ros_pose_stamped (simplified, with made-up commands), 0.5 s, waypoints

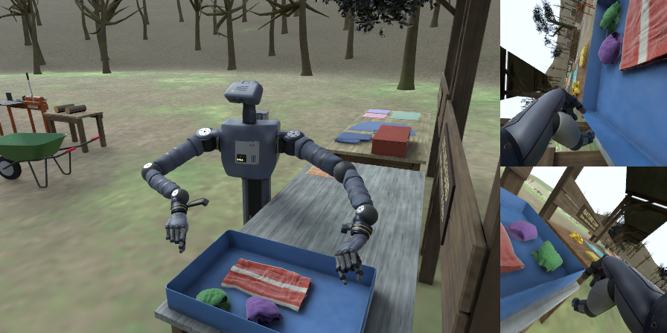R 678 -120 922, 45 14 -88, 84 27 47, 26, tips 15 18 125, 15 75 125, 6 43 74, -10 41 66, -22 39 60. L 757 475 937, 60 23 -77, -57 79 -21, 23, tips 15 -21 124, 15 -73 125, 6 -44 74, -10 -40 66, -21 -39 59. Base. Camera 1638 363 1616, -92 -21 -34, -21 98 -2
right_pose: {position: {x: 0.6780, y: -0.1199, z: 0.9225}, orientation: {x: 0.570, y: 0.784, z: 0.196, w: 0.146}}
right_gripper: {position: 0.0262}
right_thumb: {thumb_x: 0.0149, thumb_y: 0.0181, thumb_z: 0.1245}
right_index: {index_x: 0.0149, index_y: 0.0752, index_z: 0.1252}
right_middle: {middle_x: 0.0064, middle_y: 0.0433, middle_z: 0.0743}
right_ring: {ring_x: -0.0101, ring_y: 0.0405, ring_z: 0.0659}
right_little: {little_x: -0.0216, little_y: 0.0393, little_z: 0.0599}
left_pose: {position: {x: 0.7573, y: 0.4746, z: 0.9373}, orientation: {x: -0.320, y: 0.884, z: 0.004, w: 0.341}}
left_gripper: {position: 0.0226}
left_thumb: {thumb_x: 0.0148, thumb_y: -0.0206, thumb_z: 0.1242}
left_index: {index_x: 0.0153, index_y: -0.0727, index_z: 0.1252}
left_middle: {middle_x: 0.0061, middle_y: -0.0436, middle_z: 0.0742}
left_ring: {ring_x: -0.0096, ring_y: -0.0404, ring_z: 0.0664}
left_little: {little_x: -0.0214, little_y: -0.0392, little_z: 0.0594}
base: {forward: 0.0000, left: 0.0000, turn_left: 0.000}

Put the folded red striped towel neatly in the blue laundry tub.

right_pose: {position: {x: 0.6852, y: -0.1217, z: 0.9168}, orientation: {x: 0.571, y: 0.785, z: 0.194, w: 0.143}}
right_gripper: {position: 0.0260}
right_thumb: {thumb_x: 0.0150, thumb_y: 0.0174, thumb_z: 0.1246}
right_index: {index_x: 0.0148, index_y: 0.0753, index_z: 0.1251}
right_middle: {middle_x: 0.0064, middle_y: 0.0434, middle_z: 0.0744}
right_ring: {ring_x: -0.0101, ring_y: 0.0406, ring_z: 0.0657}
right_little: {little_x: -0.0214, little_y: 0.0392, little_z: 0.0592}
left_pose: {position: {x: 0.7651, y: 0.4729, z: 0.9311}, orientation: {x: -0.320, y: 0.886, z: 0.006, w: 0.337}}
left_gripper: {position: 0.0225}
left_thumb: {thumb_x: 0.0147, thumb_y: -0.0204, thumb_z: 0.1242}
left_index: {index_x: 0.0151, index_y: -0.0728, index_z: 0.1252}
left_middle: {middle_x: 0.0063, middle_y: -0.0437, middle_z: 0.0746}
left_ring: {ring_x: -0.0097, ring_y: -0.0404, ring_z: 0.0666}
left_little: {little_x: -0.0213, little_y: -0.0392, little_z: 0.0595}
base: {forward: 0.0773, left: -0.0028, turn_left: -0.073}
